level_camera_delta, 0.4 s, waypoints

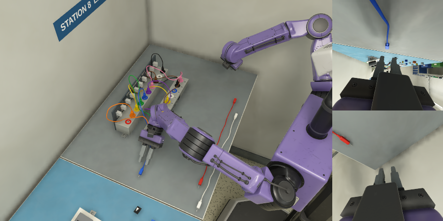R 317 979 1123, 16 82 54, -70 -29 65, 21. L -92 1083 643, -32 67 -67, 90 0 -43, 21. Base. Camera 1149, 0 76 65, 100 0 0

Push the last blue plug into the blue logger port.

R500500500500500500500 L486549488501489500500 B500500500
